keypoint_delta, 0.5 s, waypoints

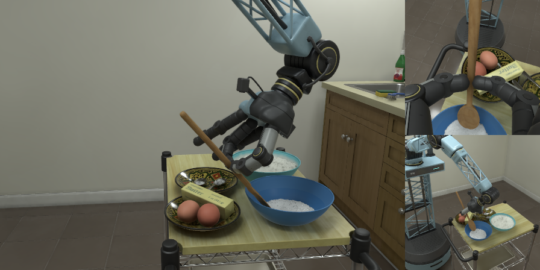R 54 265 683, -60 73 -31, -40 6 92, 3, tips 0 -17 157, 30 126 156, 0 10 159, -30 126 155. Camera 392, 0 28 96, 100 0 0

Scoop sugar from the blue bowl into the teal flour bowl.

R500523500528524514532524506t500512493i500500500m500481489r500500501
